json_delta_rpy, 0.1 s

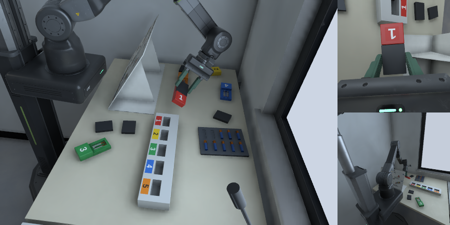R 526 39 109, -47 -33 -82, -83 -13 54, 49. Base. Camera 593 -806 675, -11 76 -64, 98 19 5

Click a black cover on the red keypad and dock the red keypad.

{"arm": {"position": {"x": -2.5, "y": -12.5, "z": 4.5}, "rotation": {"roll": 5.0, "pitch": 4.5, "yaw": 4.8}, "grip": 0.36}}
